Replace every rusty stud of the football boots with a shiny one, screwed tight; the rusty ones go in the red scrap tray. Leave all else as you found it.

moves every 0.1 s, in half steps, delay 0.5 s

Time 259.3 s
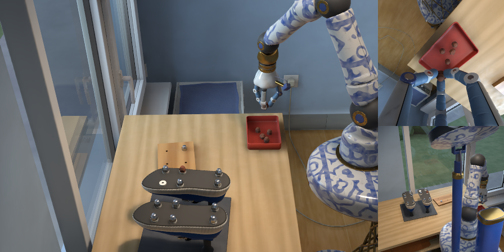C537 R552792659500600500402500481012t500485645i512507645m488507645e589674613

hold
R496522500500470500500
R494548501500446500500
R493568503500460500500
R495576503m511491493
R496572500
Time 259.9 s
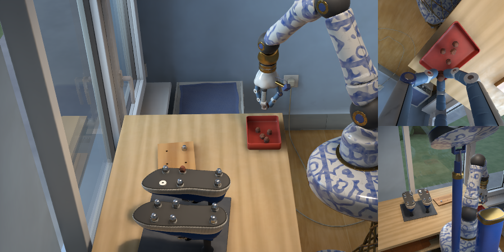C537 R552792659500600500402500481012t500485645i512507645m488507645e589674613

R496560500t500509496i490494495m509493495
R498544501t500503498i497498498m503498498
R500530500t500499500i501500500m500501500
R500514500t500499500i501501500m499501500
Rt500498500i501501500m499501500
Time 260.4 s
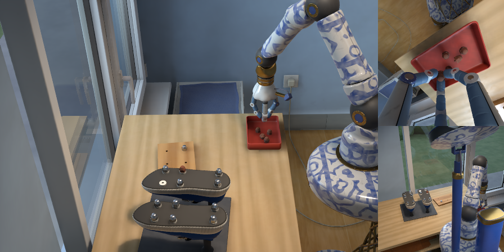C537 R550807660500600500410500456012t500485645i512507645m488506645e584680621

R500500500t500498500i501501500m498501500
Rt500497500i503502500m497501500
Rm496502500
Rt500497501i504502501m496502501
Rm497502501
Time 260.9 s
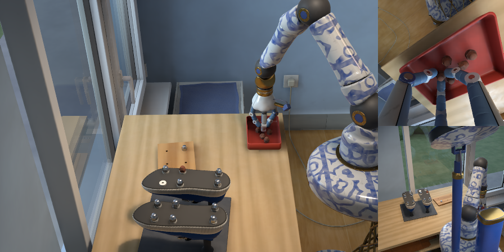C537 R550816660500600500410500456016t500483646i514508645m487508645e579686626

Ri503501501m498502501
Rt500499500
Rt500499500i501501500m499501500
hold
Rm499500500
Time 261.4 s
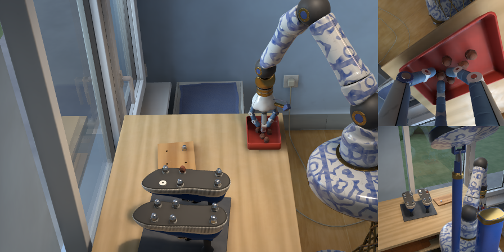C537 R550816660500600500410500456025t500479646i517510646m482510646e579686626

hold
R500486500
R500466500
R489446494500488500500
R470436488500470500500
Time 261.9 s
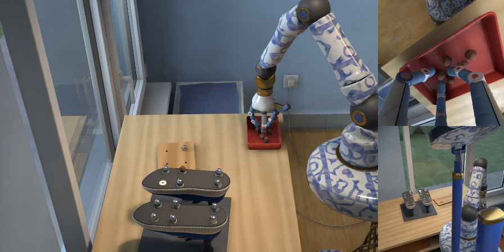C537 R550816660500600500410500456029t500477647i519511646m481512646e579686626

R437450479500460500500
R405476467500458500500
R383496458500456500500
R379504455500456500500
R381504454500456500500
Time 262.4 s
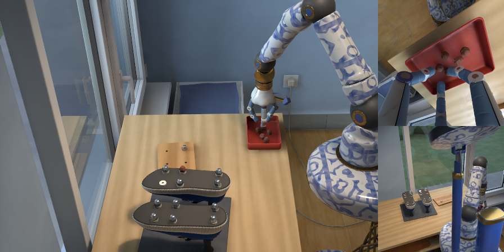C537 R547806659500600500415500447029t500477647i519511646m480511646e582681621

R381504454500458500500
R380504457501458502500
R380502457501456502500
R390502459499456503500
R399504463499458503500
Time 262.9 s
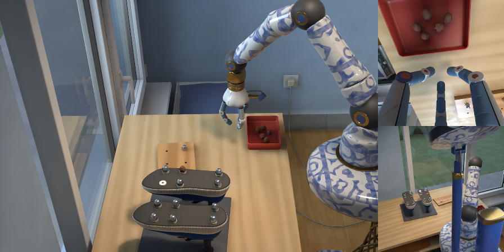C537 R518803649501600500442500418029t500477647i519511646m480511646e570687619

R418506470501458502500
R436510477501458502500
R460510486501468502500
R480506494501484502500
R492502497501494502500
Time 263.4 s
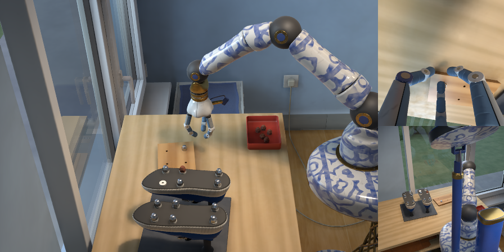C537 R490804639501600500475500403029t500477647i519511646m480511646e558699618

hold
hold
hold
hold
R497516499500504500500
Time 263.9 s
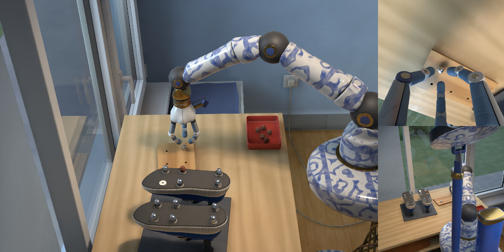C537 R477806634500600500502500400029t500477647i519511646m480511646e549710616

R497532499500508500500
R497534499
R500528500t500503500i498499500m502499500
R500520500t500505500i496498500m504498500
R500514500t500505500
R500506500t500505500i496498500m504498500
